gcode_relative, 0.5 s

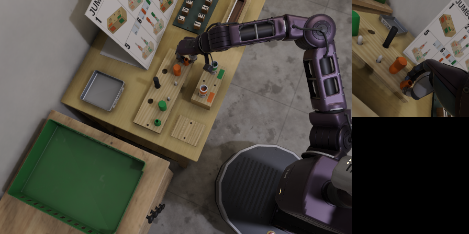R 578 -252 41, 0 0 -100, 100 9 0, 13, tips 13 24 104, 20 50 106, 5 49 105, -8 34 55, -18 33 50. Base. Camera 412 137 920, 13 -21 -97, -91 -41 -3

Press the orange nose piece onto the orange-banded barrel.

G91 G1 X-10.4 Y9.9 Z52.7 A0.0 B0.0 C0.0 S0.0
M100 (thumb) 0.1 2.5 -0.6
M100 (index) 0.0 -1.0 -0.3
M100 (middle) 0.1 -1.0 -0.3
M100 (ring) 0.1 -0.5 -4.1
M100 (little) 0.4 0.0 -3.2
